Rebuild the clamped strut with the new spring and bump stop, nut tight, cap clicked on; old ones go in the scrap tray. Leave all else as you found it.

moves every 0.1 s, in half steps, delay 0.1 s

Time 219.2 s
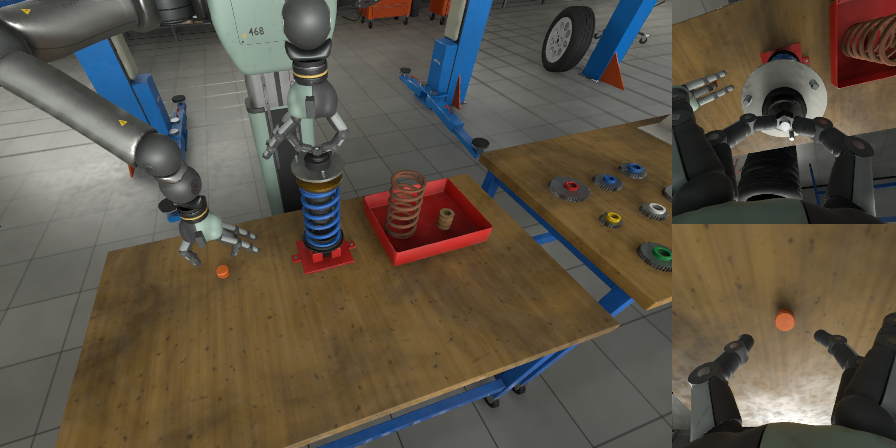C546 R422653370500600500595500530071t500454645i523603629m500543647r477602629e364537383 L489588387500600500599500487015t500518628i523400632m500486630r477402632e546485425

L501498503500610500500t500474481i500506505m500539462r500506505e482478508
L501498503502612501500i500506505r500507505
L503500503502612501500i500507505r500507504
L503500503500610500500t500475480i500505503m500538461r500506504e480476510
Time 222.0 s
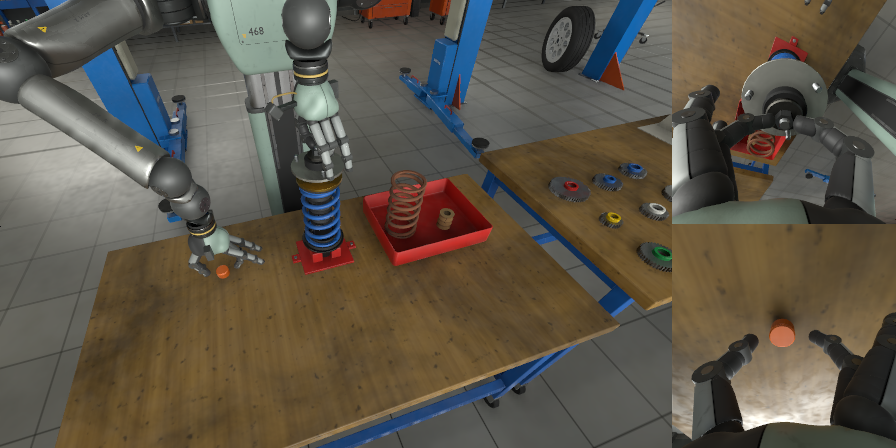C546 R423665370500600500595500530058t500461645i523603629m500536647r477602629e368544381 L489588387500600500441500581019t500519630i523422645m500483633r477422645e532469434

R501504503t500505500m500495500 L503496503t500507499i500489494m500493498r500487493
Rt500505500m500495500 L501484503500498500500t500510499i500486492m500490498r500486492
Rt500505500m500495500 L502468501t500509500i500482489m500491499r500486492
Rt500505500m500494500 L506448502500494500500t500509501i500488493m500491500r500489492
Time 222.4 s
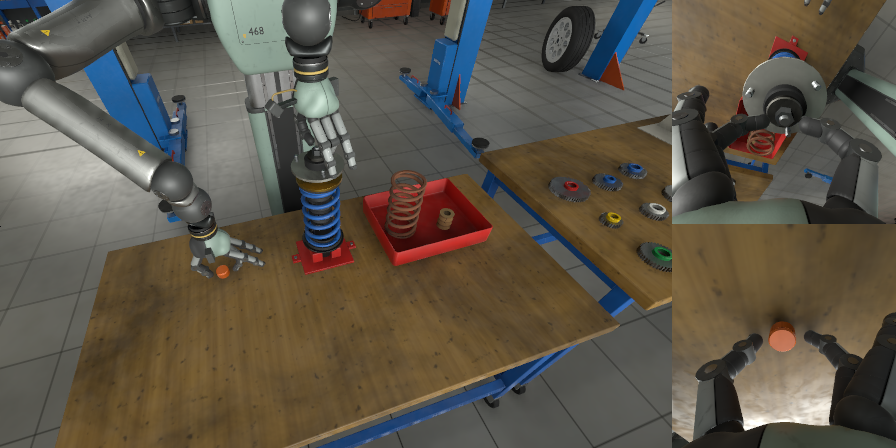C546 R423666370500600500595500530046t500467645i523603629m500530647r477602629e368545381 L490585387500600500441500580037t500528629i523409637m500474630r477409638e532467436

Rt500505500m500494500 L513434500499488502500t500510506i500492495m500490505r500490492
Rt500505500m500494500 L541442491499474502500t500511510i500495496m500489509r500492494
Rt500506500m500494500 L575462480500458500500t500510513i500496497m500489513
Rt500506500m500494500 L604486471500440500500t500510511m500489511r500498498e578530496
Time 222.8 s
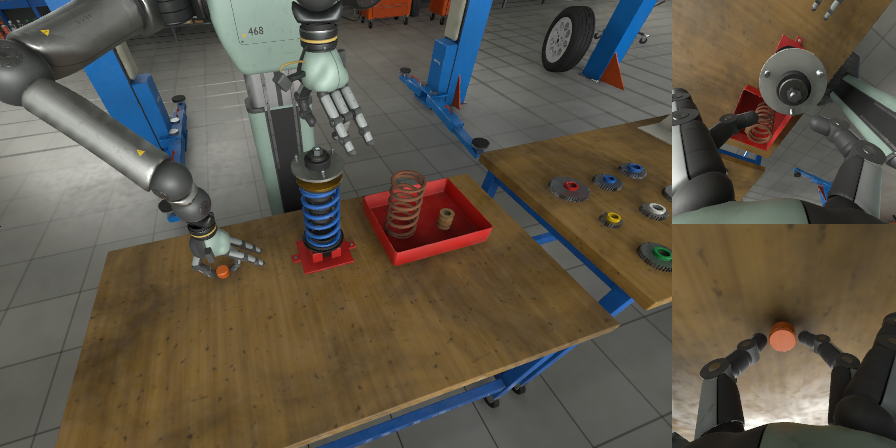C546 R423666370500600500595500530035t500471645i523603629m500524647r477602629e368545381 L495574385500600500430500571059t500539636i523400631m500462638r477398630e536464441

Rt500506500m500494500 L620504467500428500500t500510507m500490507r500499499e599556484
Rt500501499m500498499 L629514466500418500500t500510503m500490503e599568484
Rt500518493i500497503m500472487r500497502 L627512467501416498500t500511501m500490501r500497497e585568488
Rt500535482i500494505m500451466r500495504 L622510469501418498500t500512500m500490500e564556493
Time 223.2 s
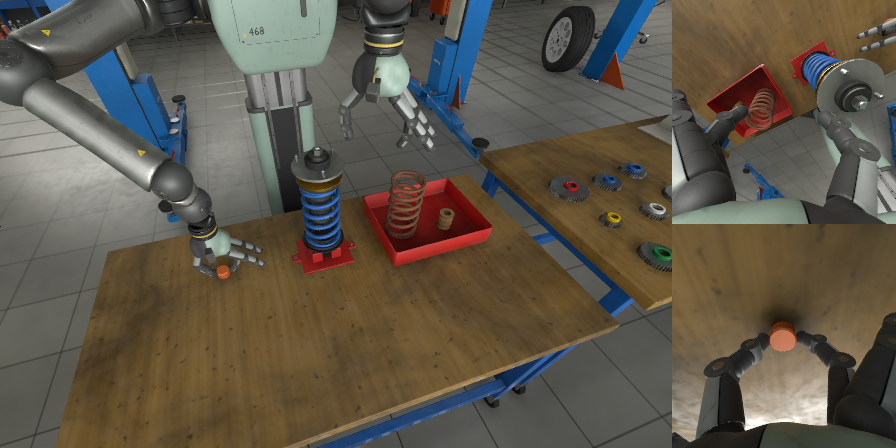C546 R423666370500600500595500530028t500475645i523603629m500521647r477602629e368545381 L521575377499600500403499523085t500552645i523398629m500449647r477399631e555473440

Rt500545470i500494505m500443447r500494505 L617512470499422497500t500512500m500489500
Rt500544471i500494505m500444449r500494505 L613512470499432497500t500512500m500489500
Rt500540476i500494505m500447456r500494505 L601508473499446497500t500512500m500489500
R499500502t500534482i500494505m500450464r500493504 L571506481501466498500t500511499m500489499
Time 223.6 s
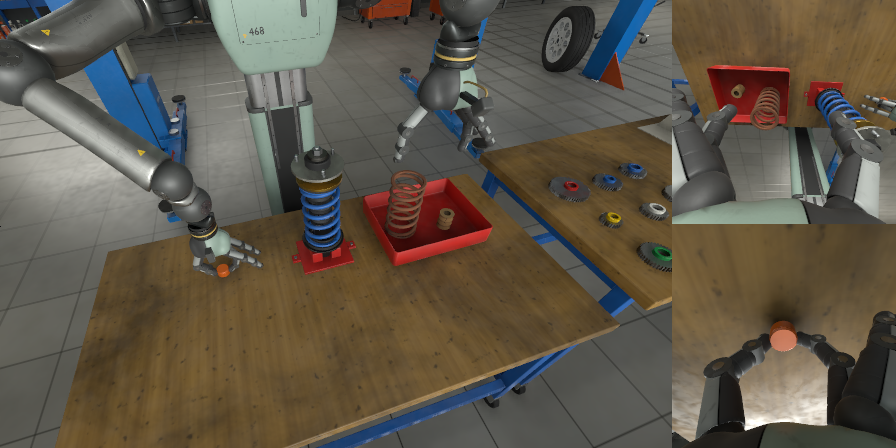C546 R423666370500600500595500530023t500478643i523595635m500519646r477594636e368545382 L549578370500600500406500465117t500568646i523398629m500433647r477400631e568484440

R499500502t500528487i500493505m500456472r500493504 L544504490500480500500t500508499
Rt500523491i500492505m500462479r500493504 L518500498498492499500
R499496502t500520493i500495503m500466483r500493504 Lt500502500m500499500
R499486502
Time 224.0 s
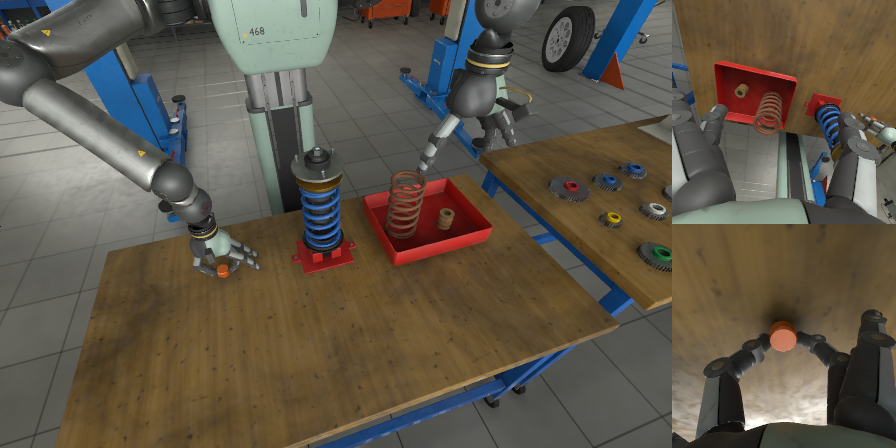C546 R423667370500600500595500530024t500477644i523587641m500519646r477587640e368545382 L555578368500600500410500457126t500575645i523398629m500426646r477400631e569485440

R499472502i500497501m500467483r500494503e501480496
R501446503r500495503
R502418501i500497502r500496502
R506392502i500496502r500496502
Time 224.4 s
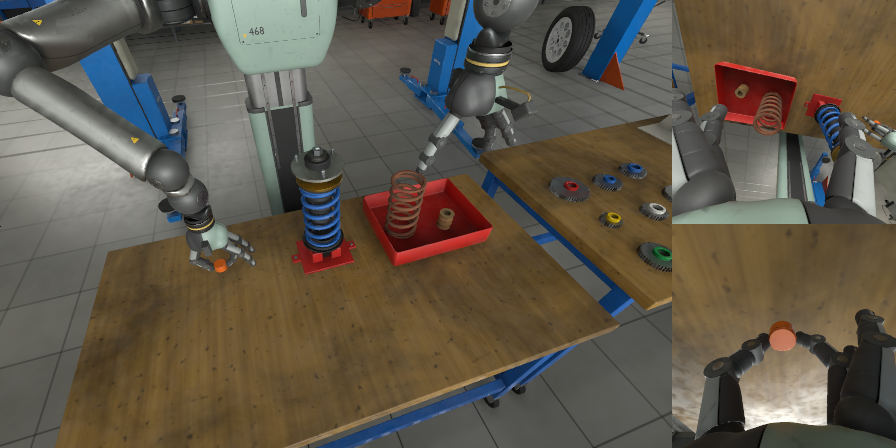C546 R423656370501600500595499530024t500477644i523584643m500519646r477580644e365538382 L555578368500600500410500457126t500576645i523398629m500426646r477400631e569485440

R509376505t500527488m500461477r500498501
R514370507t500531485i500499500m500456471e490434505 Le496502494
R519370507t500535481i500499500m500451465e501434503
R527370508t500539478i500498501m500448458e508434501
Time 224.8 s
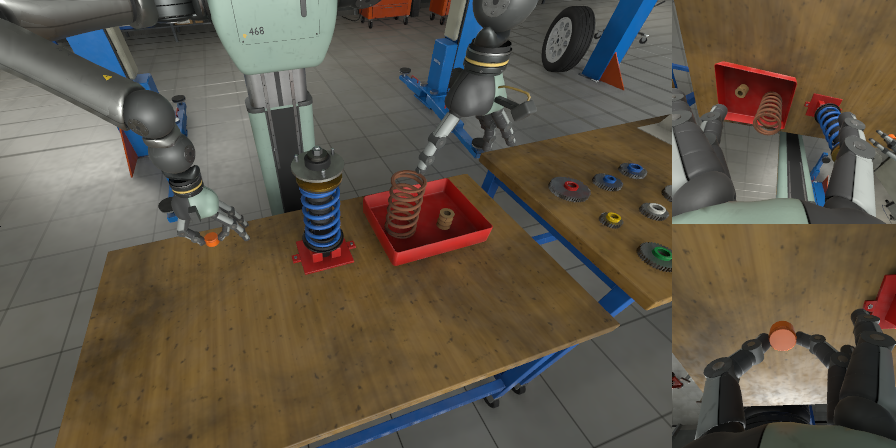C546 R426628371501600500595499531024t500477644i523580644m500519646r477578645e361525384 L554578368500600500410500457126t500576645i523398629m500426646r477400631e569485440

R533370510t500541474m500444451e521412501
R540372512t500542473m500443448e535394502
R546374514i500499500e544390507 L501498503
R553380517501502503500e547398511
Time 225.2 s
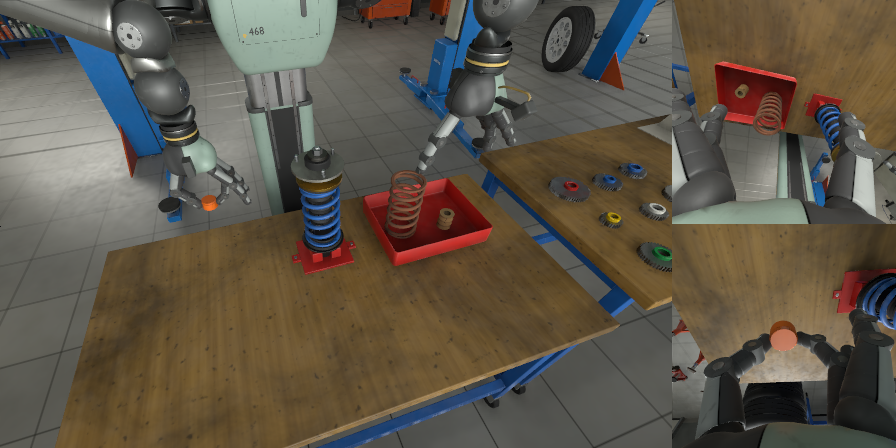C546 R434601373501600500595499531023t500479643i523578645m500519646r477578645e366504386 L555578368500600500410500457126t500576645i523398629m500426646r477400631e569485440

R562382518e556400516
R567388520e559412519
R575392521e566414524
R583398523e573420526
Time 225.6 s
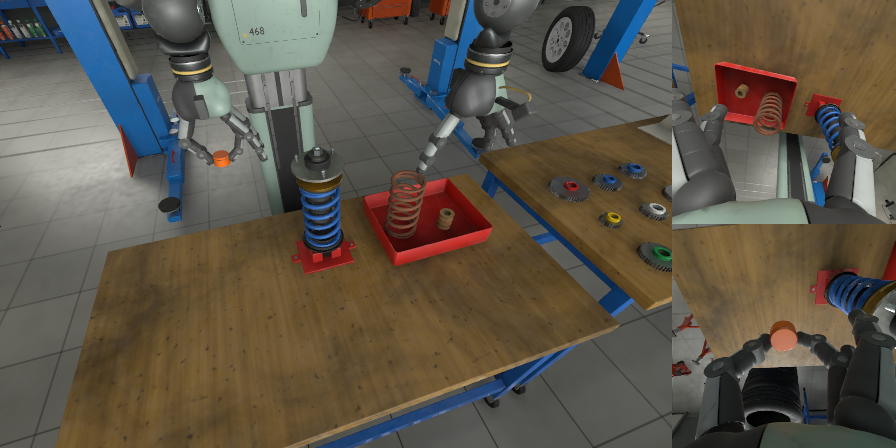C546 R446580376500600500595500530023t500479643i523578645m500519646r477578645e375488389 L555578368500600500410500457126t500576645i523398629m500426646r477400631e569485440

R589402525t500539476i500499500m500444451r500499500e578430526
R592414527t500535481i500498501m500447459r500498501e581446523
R600420529t500532484m500450465e590442534
R602442530t500527488i500496502m500456472r500496502e595454532
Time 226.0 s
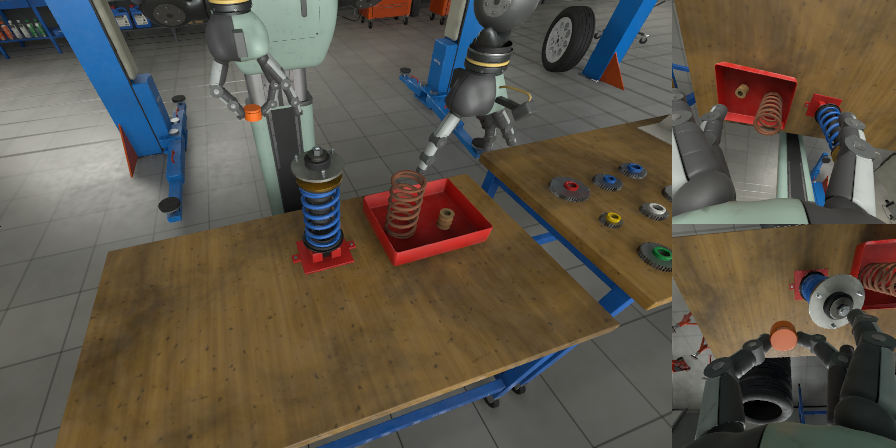C546 R466559381500600500595500530023t500479643i523577645m500519646r477577645e391473395 L555578368500600500410500457126t500576645i523398629m500426646r477400631e569485440

R600470529t500522492m500463480e592478516
R585518524499500497500t500524490i500499500m500460477r500499500e581508493
R564564517t500520493i500501499m500466483e566530475
R535592508t500526489i500503499m500461477r500503499e548548460
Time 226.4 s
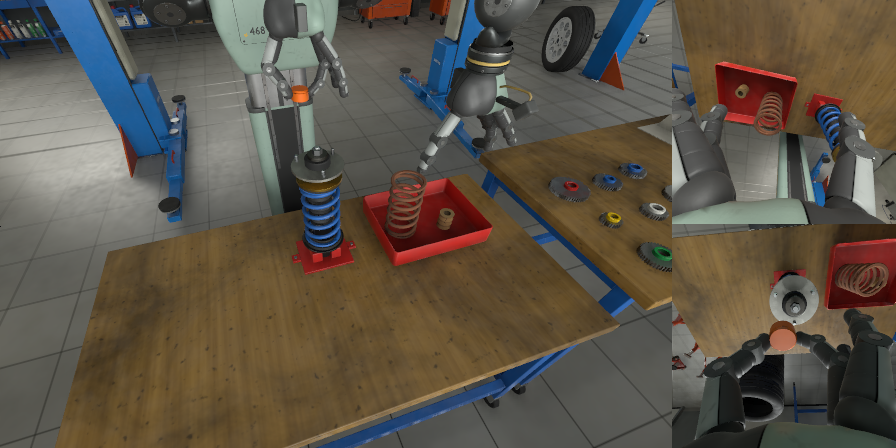C546 R486558387499600500595501530024t500477644i523574647m500519646r477574647e411467399 L555578368500600500410500457126t500576645i523398629m500426646r477400631e569485440

R515596505t500530486m500455471e532558452
R502574505t500535482i500502499m500451464
R497548503t500538478m500447458r500501499
R497520503
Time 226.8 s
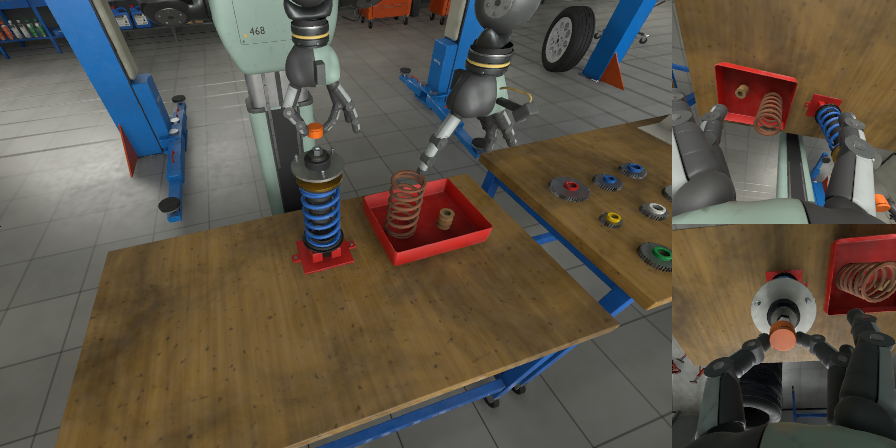C546 R490576388500600500595500530023t500478644i523577645m500518646r477577646e419478390 L555579368500600500410500457126t500576645i523398629m500426646r477400631e569485440

R497504503t500533483i500496502m500452466r500496501
Rt500527488i500494502m500458474r500494502
Rt500521492i500496502m500464481r500496502
Rt500520493i500501500m500466483r500501500
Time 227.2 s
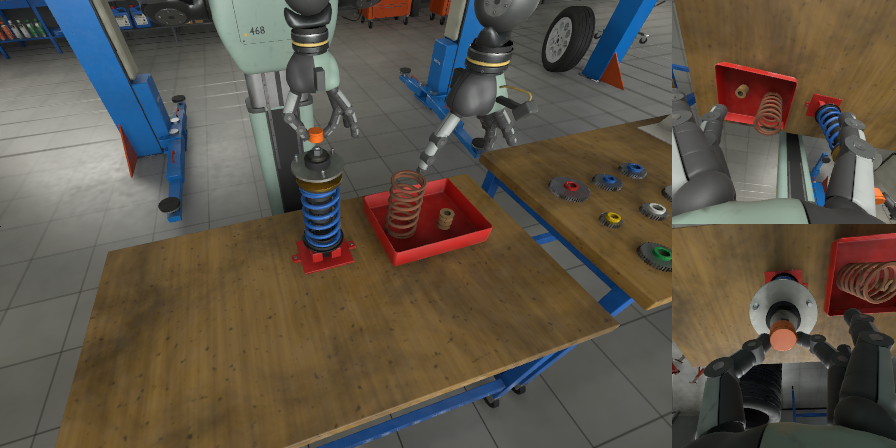C546 R490577388500600500595500530023t500478644i523573647m500519646r477573647e419479390 L555578368500600500410500457126t500576645i523398629m500426646r477400631e569485440

hold
R496498501t500521492i500503499r500504499 L495498502
R493498502 L493498502
Ri500503499m500467483r500502499
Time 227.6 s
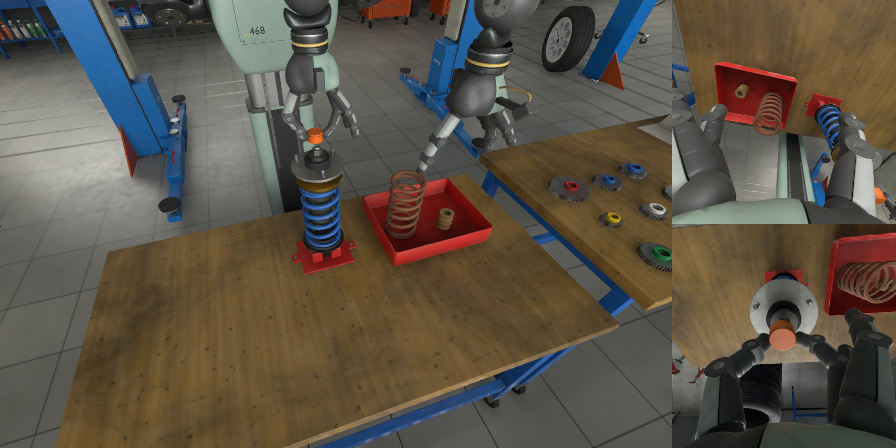C546 R490577388500600500595500530024t500477644i523575646m500518646r477576646e419479390 L555578368500600500410500457126t500576645i523398629m500426646r477400631e569485440

hold
hold
R499500502
R502502501
R504506499
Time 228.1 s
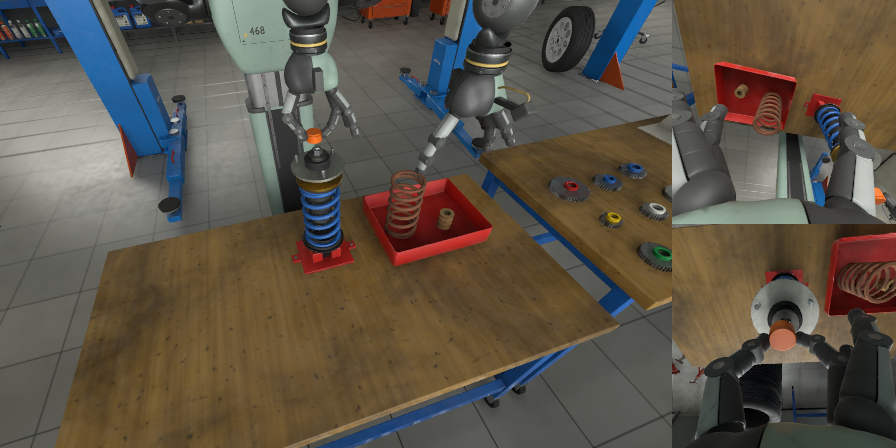C546 R490577388500600500595500530024t500477644i523577646m500518646r477577645e419479390 L554578368500600500410500457126t500576645i523398629m500426646r477400631e569485440

R504512499
R503516499
R500516500
R497518501
